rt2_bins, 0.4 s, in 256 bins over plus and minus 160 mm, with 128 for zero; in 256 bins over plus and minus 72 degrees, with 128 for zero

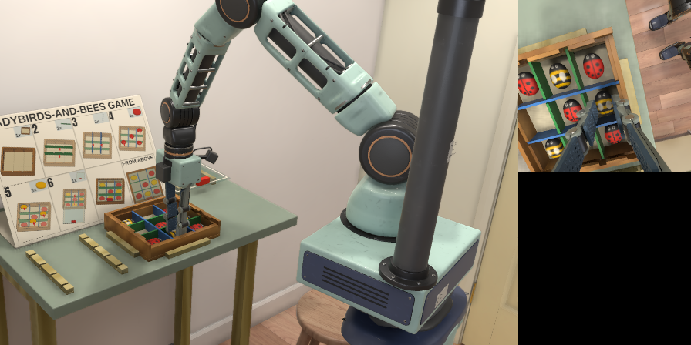R 524 5 43, 0 0 -100, -98 19 0, 26. Camera -354 959 731, 52 -76 -38, -80 -59 8

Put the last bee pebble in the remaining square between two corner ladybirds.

0 129 128 130 128 128 128 188
